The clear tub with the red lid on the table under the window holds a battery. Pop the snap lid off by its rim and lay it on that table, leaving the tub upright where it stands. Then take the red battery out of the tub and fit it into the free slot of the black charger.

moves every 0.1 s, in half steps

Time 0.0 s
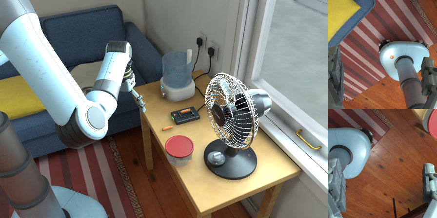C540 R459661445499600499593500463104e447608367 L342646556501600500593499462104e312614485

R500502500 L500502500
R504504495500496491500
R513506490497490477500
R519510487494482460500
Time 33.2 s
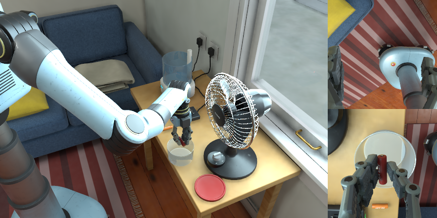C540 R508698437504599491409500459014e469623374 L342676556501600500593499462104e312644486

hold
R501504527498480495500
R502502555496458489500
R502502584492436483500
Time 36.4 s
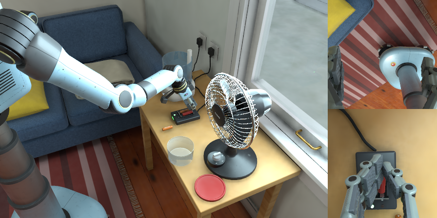C540 R525705496539591514534500406000e454637427 L342676556501600500593499462104e312644486

hold
hold
hold
R498512495
R495522491501502498500
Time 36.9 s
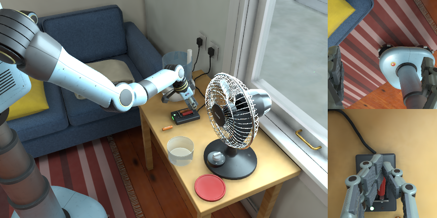C540 R526705496540591514534500406000e455636428 L342676556501600500593499462104e312644486

R492522492
R491516496
R489520495
R488520493
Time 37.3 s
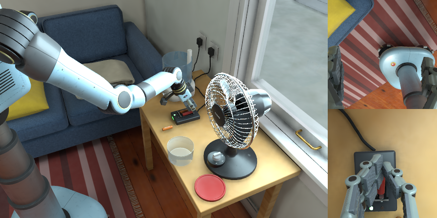C540 R524707496541590515533501406000e453638426 L342676556501600500593499462104e312644486

R486520492
R486520492
R493514495
hold
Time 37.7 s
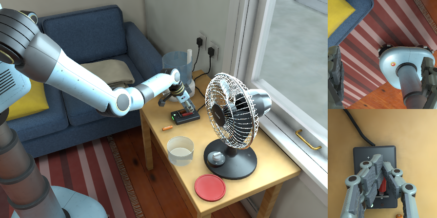C540 R522708495541590515533501406000e452639425 L342676556501600500593499462104e312644486

hold
R502502496
R506492496
R517486497
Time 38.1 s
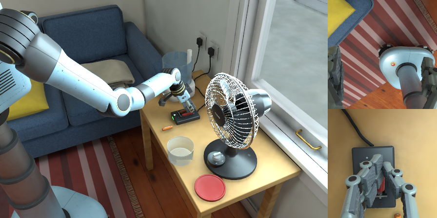C540 R523707494540590514533500406000e453639425 L342676556501600500592499462104e312644486

R522486499
R516494498
R506500501
hold
hold
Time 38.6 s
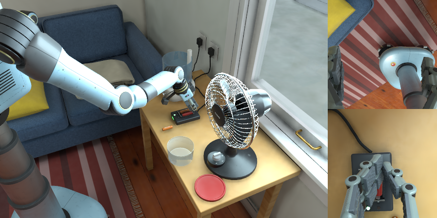C540 R526705494540590514533500406000e455637426 L342676556501600500593499462104e312644486

R500508500
R502514501
R502516501
R499512502
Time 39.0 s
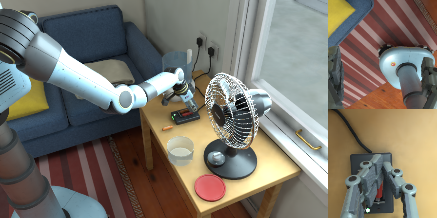C540 R526707494540590514533500406000e455637427 L342676556501600500593499462104e312644486

R497508503
R494508504
R491510505
R491510505
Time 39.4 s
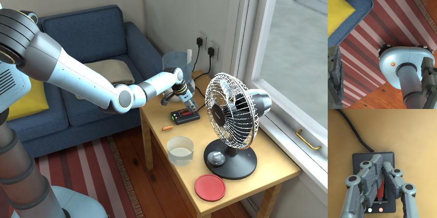C540 R525707495541590515533500406000e454637427 L342676556501600500593499462104e312644486

R489512500497500501500
R488512497
R487512494
R490508493
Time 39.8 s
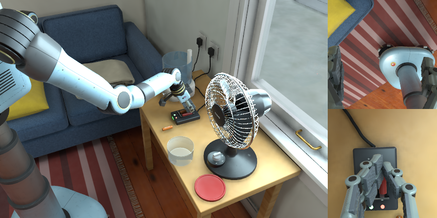C540 R523709495540591514533500406000e453638427 L342676556501600500593499462104e312644486

R492508494
hold
hold
hold
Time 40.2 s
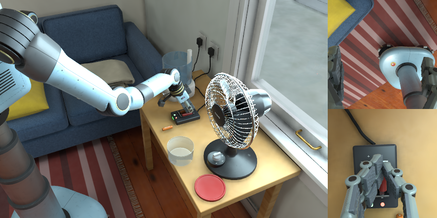C540 R522709495540590514533500406000e452639426 L342676556501600500593499462104e312644486

R499486497
R497464497
R493436497
R484424493500500500540
